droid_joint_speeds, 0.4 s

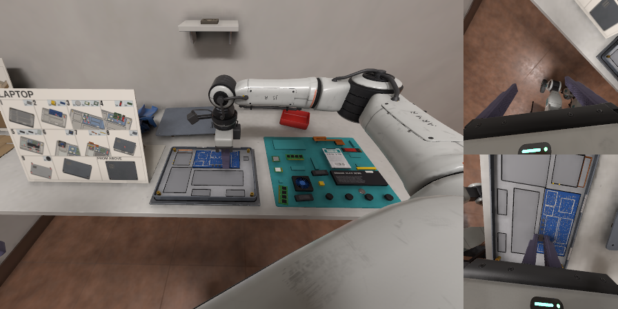R joints 87 36 -91 94 -93 87 -7, 486 -164 840, 0 0 -100, 91 -42 0, 16. L joints 111 79 -86 126 -72 108 -106, 320 340 997, 0 0 -100, 42 -91 0, 128. Torso joints 305. Base. Head -24 47. Camera 143 -33 1274, 62 -28 -73, -41 -91 0

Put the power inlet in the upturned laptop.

[0.03, 0.00, 0.02, 0.00, 0.03, 0.04, 0.00, 0.88, 0.00, 0.00, 0.00, 0.00, 0.00, 0.00, 0.00, 0.00, 0.000, 0.000, 0.000, 0.000, 0.00, 0.00]
